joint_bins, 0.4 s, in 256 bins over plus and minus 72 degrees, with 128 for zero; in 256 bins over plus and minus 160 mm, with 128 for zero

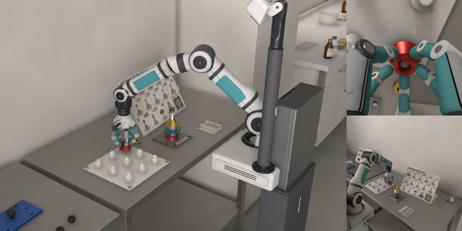R joints -22 40 84 0 56 62, 629 237 925, 0 0 -100, 77 -63 0, 36, tips 0 -27 146, 26 -8 146, 15 21 146, -15 20 146, -25 -8 146. Torso joints 661. Base. Camera -699 1648 2007, 54 -72 -44, -80 -60 1

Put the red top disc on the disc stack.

128 128 128 128 128 128 42 128 129 127 125 129 128 127 127 127 130 126 127 129 129 127 128 128 128 128
